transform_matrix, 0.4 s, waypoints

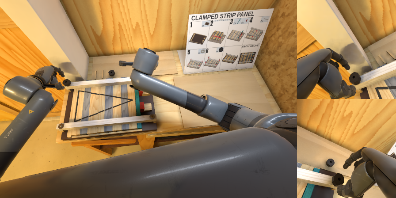R 533 -99 129, 2 0 -100, 91 -42 1, 27, tips 17 16 123, 26 76 125, 6 43 74, -13 41 67. L 557 307 132, 21 -5 -98, -97 -8 -21, 26, tips 17 -17 124, 26 -76 125, 6 -43 75, -13 -40 66. Base. Head -12 63. Camera 112 -13 679, 44 -9 -89, -21 -98 0
right matrix: 0.419 0.908 0.018 0.533 0.908 -0.419 0.004 -0.099 0.012 0.015 -1.000 0.129; gripper: 0.027; thumb: 0.017 0.016 0.123; index: 0.026 0.076 0.125; middle: 0.006 0.043 0.074; ring: -0.013 0.041 0.067
left matrix: 0.070 -0.974 0.214 0.557 -0.996 -0.081 -0.046 0.307 0.062 -0.210 -0.976 0.132; gripper: 0.026; thumb: 0.017 -0.017 0.124; index: 0.026 -0.076 0.125; middle: 0.006 -0.043 0.075; ring: -0.013 -0.040 0.066
base: 0.000 0.000 0.000
head: -0.209 1.102

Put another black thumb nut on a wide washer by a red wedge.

right matrix: 0.594 0.804 0.019 0.589 0.805 -0.594 0.000 -0.094 0.011 0.015 -1.000 0.125; middle: 0.006 0.044 0.074
left matrix: 0.070 -0.974 0.214 0.556 -0.996 -0.082 -0.046 0.307 0.062 -0.209 -0.976 0.130; middle: 0.006 -0.044 0.074
base: 0.000 0.000 -0.001
head: -0.211 1.099
